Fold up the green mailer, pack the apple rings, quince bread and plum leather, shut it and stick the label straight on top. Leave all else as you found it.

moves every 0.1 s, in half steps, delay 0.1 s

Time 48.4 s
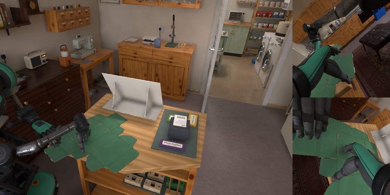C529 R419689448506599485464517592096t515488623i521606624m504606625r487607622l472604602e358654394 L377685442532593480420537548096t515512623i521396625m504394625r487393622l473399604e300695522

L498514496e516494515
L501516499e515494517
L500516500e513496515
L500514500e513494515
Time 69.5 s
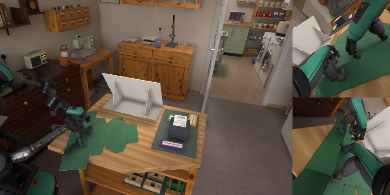C529 R415692466511599503493497600096t513488623i521606624m501608625r487607622l472604602e351665393 L407687493524597503404525485026t515481605i516424608m506456574r490460566l479461559e329660562

Rt508512504m505502501 L435478494501502493500t502503501e482498522
L421484505504508496500t501502500e473494535
Rm502501501 L420504529510518501500e454486555
Rt505513503 L438518552514524505500t499500500e440472570
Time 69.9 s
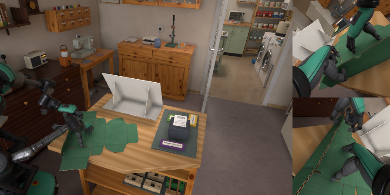C529 R416692466511599504493497600096t516488623i521606624m504608625r487607622l472604602e352665393 L395683493529596504405529488028t517483607i516424608m506456574r490460566l479461559e326660566

L465522563516526507500e436460569
L486518558514522508500
Rm503500501 L500514544510514507500
Rt505513504 L504512525506508505500
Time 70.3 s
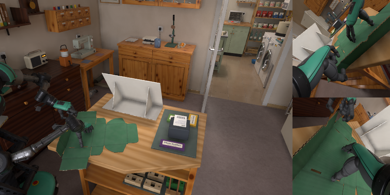C529 R416692466511599503493497600096t516487623i521606624m504608625r487607622l472604602e352665393 L386685505527596510404526508028t516483607i516424608m506456574r490460566l479461559e312653580

hold
Rt504513504 L507506504
Rm503499502
Rt504513504 L506506503
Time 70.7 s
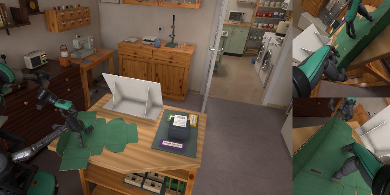C529 R416692466511599504494497600096t516488623i521606624m504608625r487607622l472604602e351665393 L385685507526596511404524510028t516483607i516424608m506456574r490460566l479461559e311652581

L509506505500502500500
L517506511500506500500
Rm503498502 L532508513501516501500
L547508511500536503500
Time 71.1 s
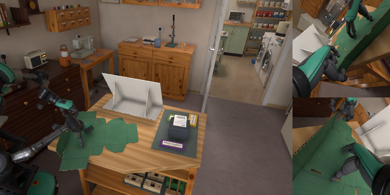C529 R416692466511599504494497600096t516488623i521606624m504608625r487607622l472604602e351665393 L387685509526596511404525513028t516483607i516424608m506456574r490460566l479461559e310651582

L558512500500552503500
Rm503497502 L563516485500562500500t500499500
Rt504513503 L560522466499566499500
L552526450497568500500
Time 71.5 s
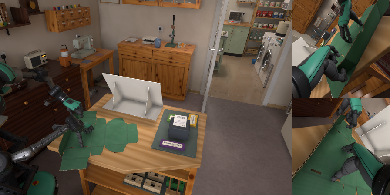C529 R416692466511599504494497600096t515487623i521606624m504608625r487607622l472604602e351665393 L397687507527596502415523547028t516483607i516424608m506456574r490460566l479461559e309647584

L538526439497568500500
Rt504515504m503497502 L522524433499566499500
L501520432499564499500
L482518434497562500500
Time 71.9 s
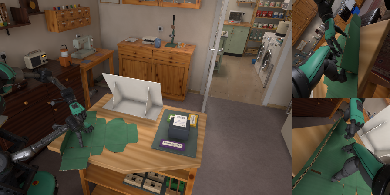C529 R416692466511599504494497600096t515487623i521606624m504607625r487607622l472604602e351665393 L402690494525596489446523581030t514484607i516424608m506455574r490460566l479461559e318647579

Rm503497502 L465516437497560503500t503497498m500502501
L451516441497558503500t506496498
Rt504516504 L465514459497546503500
Rt504517504 L511510497t509496497e517502485
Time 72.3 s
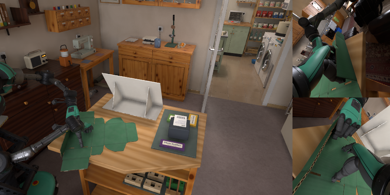C529 R415692466510599505493496600096t514486622i521606624m508606625r487607622l472604602e351666393 L394690484519596479484524596029t510485608i516424608m506456574r490460566l479461559e324649574

Rm500498502 L551508531500504506500t510495497e517494488
Rt506518504m499498502 L577506558502490504500t506497499i500502499r500500499e515490492
Rt506517504m500497502 L576510577503486508500t501500500i499500500m500501500
Rt506517504 L566504587505482510500t498502501i500499500
